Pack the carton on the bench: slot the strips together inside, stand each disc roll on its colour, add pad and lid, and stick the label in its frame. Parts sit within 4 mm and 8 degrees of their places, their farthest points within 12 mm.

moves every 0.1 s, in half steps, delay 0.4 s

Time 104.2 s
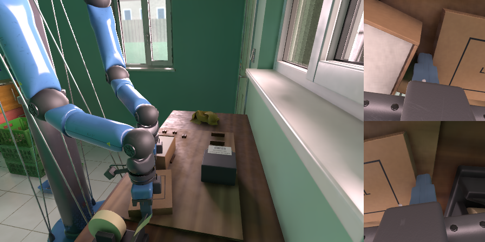C523 R478614351500600499507499400000e407540384 L474614401500600501507501400000e432533465

R498470506 L501468494
R498458506 L500454496
R497448507 L501444498
R497440512 L501438503
R493440525503502499500 L503436514498502499500
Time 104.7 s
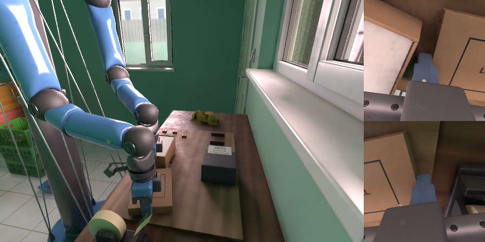C523 R478611351500600499507499400000e406541384 L474612401500600501507501400000e432534465

R491442542503506499500 L502438531499506497500
R487450562503508497500 L504444552499508497500
R483460580503510497500 L503452569502510496500
R481472594504512495500 L504466582502512494500
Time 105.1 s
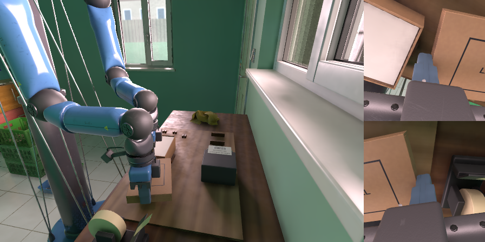C523 R478599352501600499507499400000e405541385 L474600402500600501507501400000e430535468

R479486600506512496500 L503480589501514494500
R479498604506512496500 L504490591501514494500
R479504604507512494500 L504496593502514494500
R479508604507512494500 L504500591502514494500
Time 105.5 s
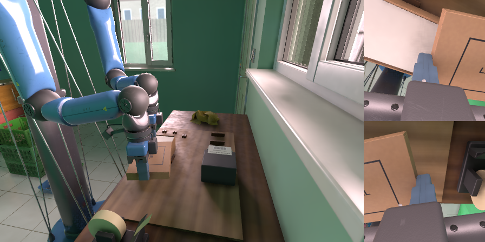C523 R475590365503600500500500400000e399542389 L475589415503600502500502400000e426538476

R481508601506512496500 L503500589502514494500
R484510587506510496500 L503502575502512496500
R488512569506508496500 L502506557502508496500
R491510546505506498500 L503508534502506496500
